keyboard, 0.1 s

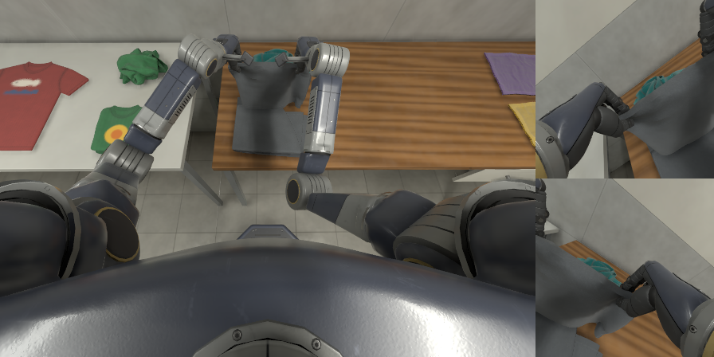R 100 452 574, -9 93 36, -3 -36 93, 4, tips 15 32 124, 22 51 126, 4 52 126, -13 48 122, -28 49 109. L -98 453 582, 14 93 34, -14 35 -92, 4, tips 16 -33 125, 21 -52 126, 5 -53 126, -13 -49 123, -28 -49 109. Base. Head 0 69. Camera 1464, 0 93 36, 100 0 0

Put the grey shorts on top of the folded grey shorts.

R> f6 s6 x4 L> f5 s6 x4
